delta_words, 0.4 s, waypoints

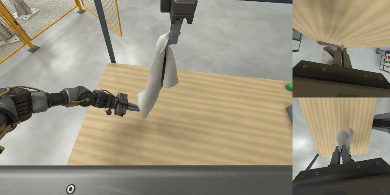R 78 257 362, 0 100 0, 0 0 -100, 7. L -47 693 361, 87 50 1, -1 0 100, 5. Base. Head 0 58. Camera 820, 0 85 53, 100 0 0

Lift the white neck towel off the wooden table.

R right 0 open 1 L right 0 tipaway 0 open 15 B500500500
